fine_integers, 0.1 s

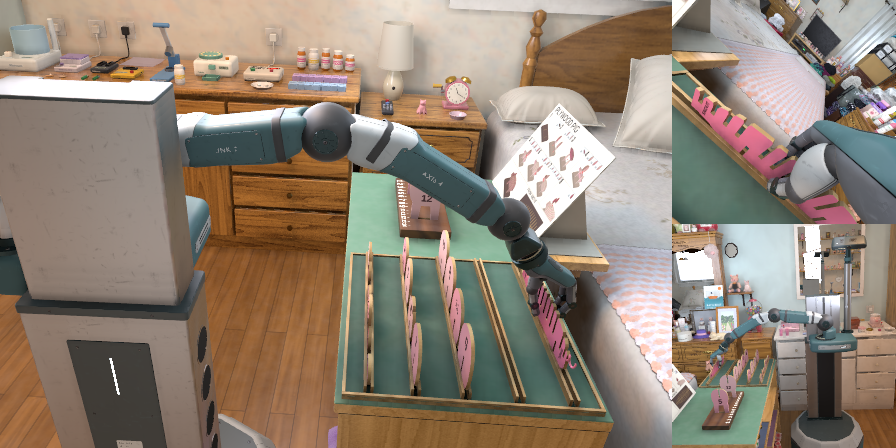R 56 -775 48, 0 0 -100, -2 -100 0, 15, tips 15 32 125, 21 62 125, 4 62 126. Base. Camera -813 -365 706, 87 1 -49, 3 -100 3
5588,-77492,4750,-31413,358,22,1512,1507,3214,12469,2075,6237,12534,434,6213,12551,0,0,0

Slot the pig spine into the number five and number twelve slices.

5584,-77459,4441,-31411,352,13,596,1507,3714,12469,2075,5737,12534,433,5734,12554,3,0,3
